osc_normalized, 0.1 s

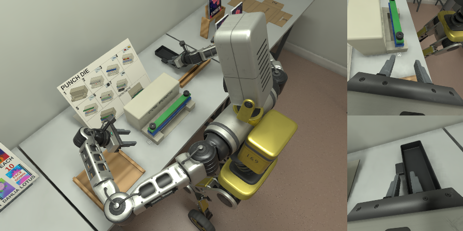R 636 -255 860, 81 3 -59, 4 -100 0, 27. L 368 292 972, -22 -70 -68, -95 30 0, 51. Base. Camera -95 520 1863, 38 -41 -83, -74 -68 0

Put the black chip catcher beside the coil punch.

[0.000, 0.006, -0.014, 0.000, 0.000, 0.000, 0.51, 0.000, 0.000, 0.000, 0.000, 0.000, 0.000, 0.07, 0.000, 0.000, 0.000]
